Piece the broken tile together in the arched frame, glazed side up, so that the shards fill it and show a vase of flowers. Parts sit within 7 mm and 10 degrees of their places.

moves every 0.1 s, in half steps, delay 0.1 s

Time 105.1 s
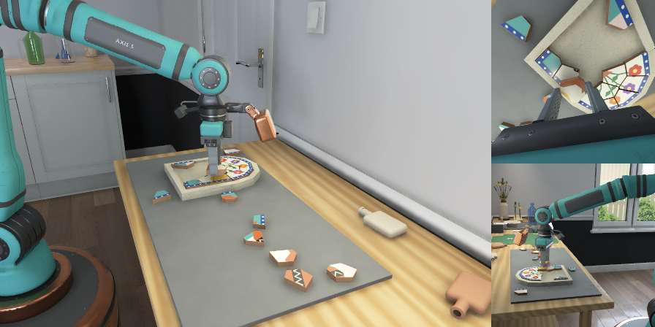C522 R483592467500600500509500600046

R497510530
R499504514500504500500
hold
R498498500
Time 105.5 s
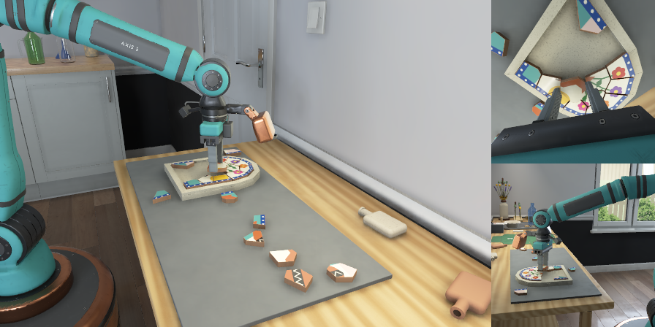C522 R483594474500600500517500599046

hold
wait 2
R498500500
R496504500
R496508500
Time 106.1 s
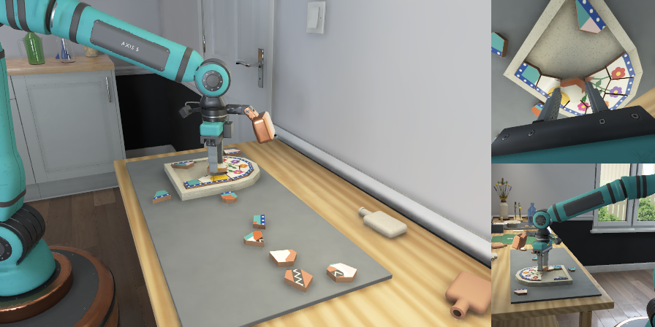C522 R483594474500600500517500599046

R496510500
R498510500
R498508500
R498504500
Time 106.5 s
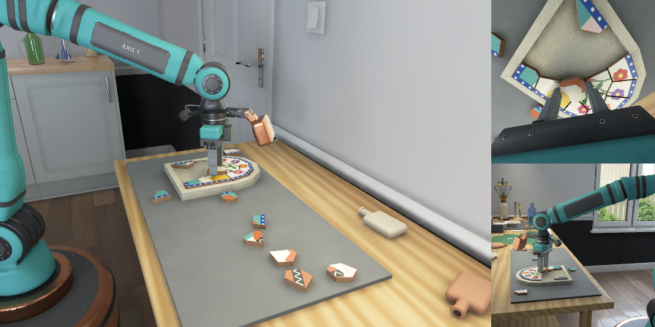C522 R482596474500600500517500599046

hold
hold
hold
R498498500500500498510
R498498500500500498506
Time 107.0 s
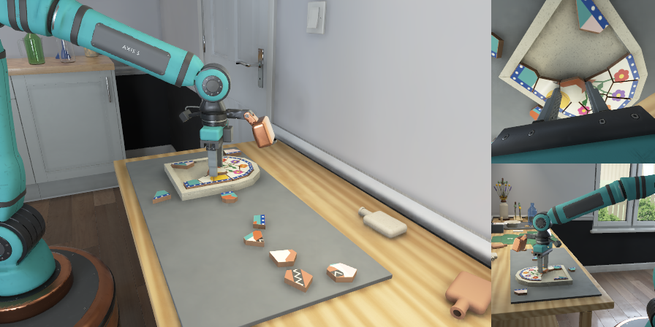C522 R482597474500600500517500599046

hold
hold
R498494498
R498488498
R502478492
